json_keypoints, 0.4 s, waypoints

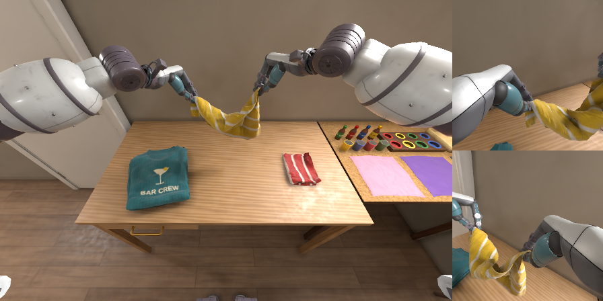R 662 -120 1247, 15 40 -90, 94 24 26, 0, tips 20 49 153, 31 63 155, 6 59 154. L 681 128 1205, 12 -50 -85, -98 6 -17, 0, tips 18 -49 154, 30 -63 155, 5 -60 154. Base. Head 0 49. Camera 106 0 1545, 66 0 -75, 0 -100 0
{"right": {"points": [644.7, -168.5, 1355.2, 652.9, -122.7, 1244.1, 671.6, -117.9, 1249.3], "thumb": [19.7, 49.0, 153.0], "index": [31.4, 63.3, 155.2], "middle": [5.7, 58.9, 153.9]}, "left": {"points": [666.3, 188.6, 1307.7, 671.0, 128.6, 1203.4, 690.7, 127.5, 1206.8], "thumb": [18.3, -49.0, 153.8], "index": [29.5, -62.8, 154.9], "middle": [5.4, -59.6, 154.1]}, "base": [0.0, 0.0, 0.000], "head": [0.001, 0.848]}

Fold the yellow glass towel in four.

{"right": {"points": [636.3, -142.8, 1405.5, 659.2, -116.9, 1290.2, 677.7, -112.6, 1296.5], "thumb": [24.7, 79.6, 139.9], "index": [28.2, 40.8, 145.5], "middle": [6.7, 51.0, 149.3]}, "left": {"points": [668.9, 200.0, 1274.4, 669.4, 130.8, 1175.9, 689.3, 130.2, 1178.4], "thumb": [25.2, -82.4, 139.7], "index": [28.5, -40.8, 145.3], "middle": [6.8, -50.0, 148.7]}}
